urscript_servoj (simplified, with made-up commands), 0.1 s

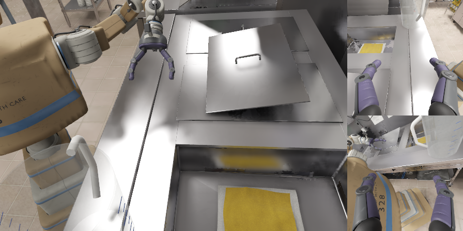R joints 93 56 -27 142 -64 30 -113, 263 -104 398, 17 85 -50, 80 -41 -43, 126, tips 0 -74 146, 0 74 147. L joints 109 139 -62 135 -64 49 170, 215 425 300, 70 -49 -51, -57 -82 1, 112, tips 0 65 146, 0 -64 147. Torso joints 392. Camera 851 197 778, -65 29 -70, 49 86 -10
right: servoj([1.6288, 0.9702, -0.4679, 2.4846, -1.1171, 0.5218, -1.9676])
right: rq_move(0)
right: set_thumb([0.000, -0.074, 0.146])
right: set_index([0.000, 0.074, 0.147])
left: servoj([1.8983, 2.4246, -1.0845, 2.3586, -1.1253, 0.8518, 2.9741])
left: rq_move(29)
left: set_thumb([0.000, 0.065, 0.146])
left: set_index([0.000, -0.064, 0.147])
set_torso([0.392])

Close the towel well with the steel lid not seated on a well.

right: servoj([1.6296, 0.9702, -0.4673, 2.4853, -1.1170, 0.5224, -1.9664])
left: servoj([1.8137, 2.3902, -1.0175, 2.3122, -1.1850, 0.8173, 2.8009])
left: rq_move(59)
left: set_thumb([0.000, 0.058, 0.146])
left: set_index([0.000, -0.053, 0.147])
